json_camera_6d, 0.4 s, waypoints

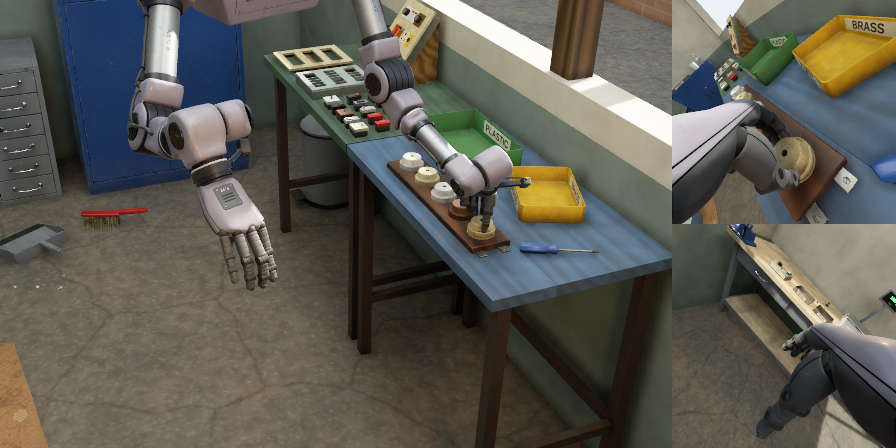R -143 60 1353, 0 86 50, 62 40 -68, 96, tips 15 -12 123, 26 105 124, 5 106 125, -16 106 122, -40 102 103. L 347 -8 2009, 1 87 50, 5 50 -87, 44, tips 14 -17 124, 23 -76 125, 5 -76 125, -12 -43 55, -28 -40 51. Base. Camera 1820, 0 -86 -50
{"right": {"position": [-0.143, 0.060, 1.353], "rotation": [0.788, -0.311, 0.531, 0.615, 0.395, -0.682], "gripper": 0.096, "thumb": [0.015, -0.012, 0.123], "index": [0.026, 0.105, 0.124], "middle": [0.005, 0.106, 0.125], "ring": [-0.016, 0.106, 0.122], "little": [-0.040, 0.102, 0.103]}, "left": {"position": [0.347, -0.008, 2.009], "rotation": [0.999, -0.035, 0.037, 0.050, 0.499, -0.865], "gripper": 0.044, "thumb": [0.014, -0.017, 0.124], "index": [0.023, -0.076, 0.125], "middle": [0.005, -0.076, 0.125], "ring": [-0.012, -0.043, 0.055], "little": [-0.028, -0.040, 0.051]}, "base": [0.000, 0.000, 0.000]}

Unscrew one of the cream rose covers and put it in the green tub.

{"right": {"position": [-0.143, 0.059, 1.353], "rotation": [0.788, -0.312, 0.531, 0.616, 0.396, -0.681], "gripper": 0.096, "thumb": [0.015, -0.012, 0.123], "index": [0.026, 0.105, 0.124], "middle": [0.005, 0.106, 0.125], "ring": [-0.016, 0.106, 0.122], "little": [-0.040, 0.102, 0.103]}, "left": {"position": [0.347, -0.011, 2.007], "rotation": [0.998, -0.037, 0.051, 0.063, 0.498, -0.865], "gripper": 0.030, "thumb": [0.018, -0.039, 0.119], "index": [0.022, -0.065, 0.123], "middle": [0.005, -0.066, 0.123], "ring": [-0.012, -0.043, 0.056], "little": [-0.028, -0.041, 0.051]}, "base": [0.000, 0.000, 0.000]}
